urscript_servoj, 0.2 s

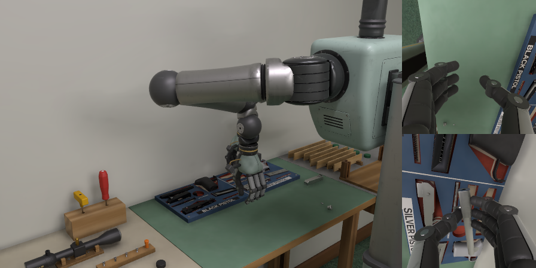R joints 77 13 -100 76 -67 -21 135, 597 -41 83, 23 0 -97, 94 26 22, 12, tips 0 -19 145, 23 10 146, 0 11 146, -23 9 147. L joints 84 42 -110 136 -76 -20 3, 317 175 136, 0 0 -100, 100 0 0, 34, tips 0 27 145, 23 -25 147, 0 -24 147, -23 -25 147. Torso joints 889. Base. Camera -528 1012 739, 75 -58 -32, -61 -79 0
servoj([1.3360, 0.2348, -1.7439, 1.3203, -1.1737, -0.3653, 2.3590]) # right
rq_move(232) # right
set_thumb([0.000, -0.019, 0.145]) # right
set_index([0.023, 0.010, 0.146]) # right
set_middle([0.000, 0.011, 0.146]) # right
set_ring([-0.023, 0.009, 0.147]) # right
servoj([1.4738, 0.7336, -1.9199, 2.3811, -1.3264, -0.3491, 0.0507]) # left
rq_move(187) # left
set_thumb([0.000, 0.027, 0.145]) # left
set_index([0.023, -0.025, 0.147]) # left
set_middle([0.000, -0.024, 0.147]) # left
set_ring([-0.023, -0.025, 0.147]) # left
set_torso([0.889])
set_base([0.000, 0.000, 0.0000])

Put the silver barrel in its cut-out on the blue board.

servoj([1.2983, 0.1853, -1.7469, 1.1188, -1.0702, -0.3699, 2.4132]) # right
rq_move(255) # right
set_thumb([0.000, 0.009, 0.130]) # right
set_index([0.023, -0.006, 0.139]) # right
set_middle([0.000, -0.003, 0.140]) # right
set_ring([-0.023, -0.006, 0.140]) # right
servoj([1.4749, 0.7339, -1.9196, 2.3839, -1.3274, -0.3489, 0.0533]) # left
rq_move(186) # left
set_middle([0.000, -0.025, 0.147]) # left
set_ring([-0.023, -0.025, 0.146]) # left
set_base([0.000, 0.000, -0.0004])
